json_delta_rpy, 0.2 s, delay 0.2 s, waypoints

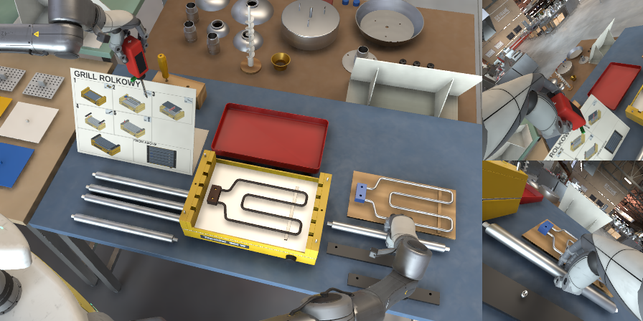R 807 -461 25, 13 9 -99, 90 40 15, 19, tips 16 34 134, 25 68 135, 6 69 135, -11 68 131. L 644 295 467, 0 0 -100, -100 0 0, 36, tips 14 -24 134, 26 -75 135, 7 -76 135, -11 -47 60. Base. Camera 146 -482 1280, 41 36 -84, 61 -79 -4

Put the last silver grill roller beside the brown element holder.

{"right": {"position": {"x": 0.8, "y": -0.6, "z": -4.7}, "grip": 0.20, "thumb": {"thumb_x": 0.0, "thumb_y": -1.1, "thumb_z": 0.0}, "index": {"index_x": 0.0, "index_y": 1.2, "index_z": 0.0}, "middle": {"middle_x": 0.0, "middle_y": 1.2, "middle_z": 0.0}, "ring": {"ring_x": 0.0, "ring_y": 1.2, "ring_z": 0.0}}, "left": {"position": {"x": -0.6, "y": -0.2, "z": 1.4}, "rotation": {"roll": 0.1, "pitch": 0.0, "yaw": 0.6}, "grip": 0.20, "thumb": {"thumb_x": 4.0, "thumb_y": -37.0, "thumb_z": -13.0}, "index": {"index_x": -2.5, "index_y": 18.0, "index_z": -5.0}, "middle": {"middle_x": -0.8, "middle_y": 18.9, "middle_z": -7.0}, "ring": {"ring_x": -0.4, "ring_y": 0.6, "ring_z": 0.1}}, "base": {"forward": -0.2, "left": 0.6, "turn_left": -0.1}}
